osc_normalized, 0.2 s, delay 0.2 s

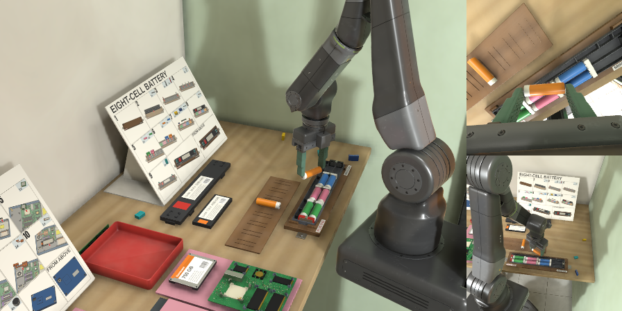R 368 -79 91, 0 1 -100, -25 -97 -1, 64. Base. Camera -291 1043 842, 56 -67 -49, -77 -64 -1

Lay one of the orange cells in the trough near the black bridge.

[-0.016, -0.266, -0.038, 0.000, -0.001, 0.281, 0.00, 0.000, 0.000, 0.000]
